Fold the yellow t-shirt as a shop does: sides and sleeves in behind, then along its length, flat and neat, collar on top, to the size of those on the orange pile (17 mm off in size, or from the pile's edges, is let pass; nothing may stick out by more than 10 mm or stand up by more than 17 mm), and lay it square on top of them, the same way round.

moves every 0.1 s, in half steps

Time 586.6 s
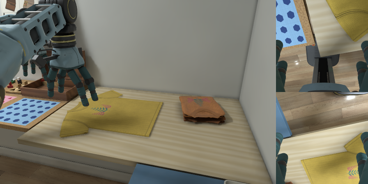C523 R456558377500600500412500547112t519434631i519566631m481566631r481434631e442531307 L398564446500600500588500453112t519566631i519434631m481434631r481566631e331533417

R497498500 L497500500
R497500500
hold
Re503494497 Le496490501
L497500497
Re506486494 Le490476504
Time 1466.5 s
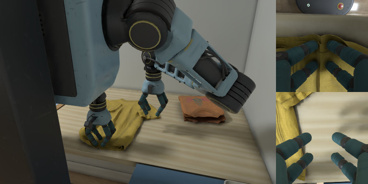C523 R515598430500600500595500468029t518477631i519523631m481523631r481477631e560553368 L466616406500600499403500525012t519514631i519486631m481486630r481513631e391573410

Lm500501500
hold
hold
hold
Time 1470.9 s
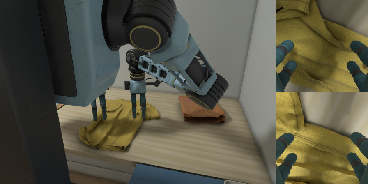C523 R500601438500600499506499400084t518450631i519550631m481550631r481450631e550557382 L459601435500600500475500597083t519550631i519451631m481450631r481550631e383550440

R480508503501520499500e496496513 L493508541501534499500
R483508503500520500500e491500511 L494510540501532501500
R482508501500518500500 L495510535501530501500
R484510501501518501500 L497512531500528500500
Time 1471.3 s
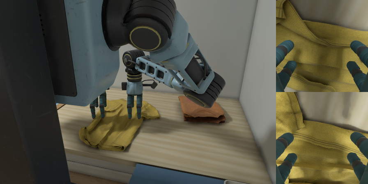C523 R497602439500600500494500400084t518450631i519550631m481550631r481450631e549557384 L458603442500600500494500600083t519550631i519451631m481450631r481550631e382547441

R484512501500516500500 L497512525501528499500
R483516500500516500500 L498512521501526499500
R482522501500514500500 L498512518501524499500
R483528500500514500500 L500512514500522500500
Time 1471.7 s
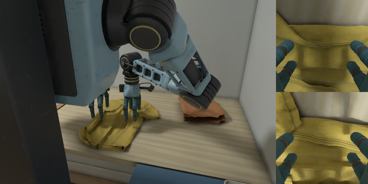C523 R494606440500600500485500401084t518450631i519550631m481550631r481450631e546559384 L458605446500600500509500600083t519550631i519451631m481450631r481550631e382546442

R486532500500514500500 L500512511500518500500
R490530498 L501516507500514500500
R494530497503508500500 L501522507500510500500
R497526497 L501532504501508501500
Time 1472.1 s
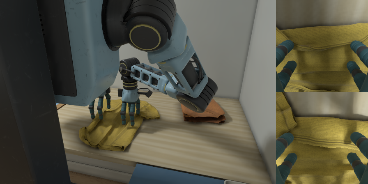C523 R492611440500600499479499402084t518450631i519550631m481550631r481450631e544561384 L458608447500600499517501598083t519550631i519451631m481450631r481550631e382546442

R500526497 L500536503503506500500
R501524499500500500500 L501540501501506499500
R500524497 L500538500
R499516499 L500526500500504500500
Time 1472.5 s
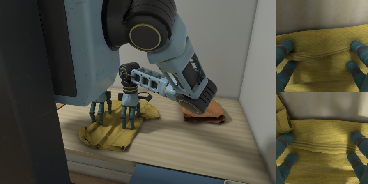C523 R492616440500600500478500402084t518450631i519550631m481550631r481450631e544561383 L459615448500600500521500598083t519550631i519450631m481450631r481550631e383548441

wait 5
L499502499i500499500
R500502497
R503504497 Lt500501500
Rt501500500 L497502500
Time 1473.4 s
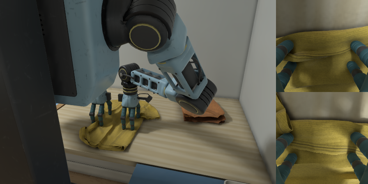C523 R492616440500600500478500402084t518450631i519550631m481550631r481450631e543562383 L458616448500600500522500598084t519550631i519450631m481450631r481550631e383548441

R506502497 L494502500
R509502497 L492502500
R510502496 L490502501
R510502496 L490500501
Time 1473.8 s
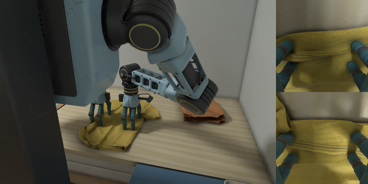C523 R493616439500600500478500402085t519450631i519550631m481550631r481450631e544561382 L457616448500600500522500598085t519550631i519450631m481450631r481550631e383548441

R510502496 L490500501
R510502496 L492500500
L493502501
R506502497t499500500i500499500
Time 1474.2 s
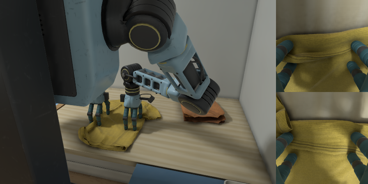C523 R494616439500600500478500402085t519450631i519550631m481550631r481450631e545561381 L456616449500600500522500598085t519551631i519450631m481450631r481550631e381548441

hold
Rm500500499
Lt500499500
Rt500501500
L499500499
R501500499t501501500 Li500501501
R501492499m500500501 L499492499
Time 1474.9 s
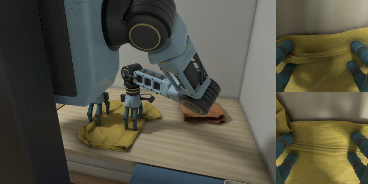C523 R495616439500600500478500402084t518450631i519550631m481550630r481450631e545561381 L456616449500600500522500598084t518550631i519449631m481450631r481550631e381548441

R501484499 L499484499i500501500
R501476499 L499476499
R500470497 L499472499
R501468496 L499468499
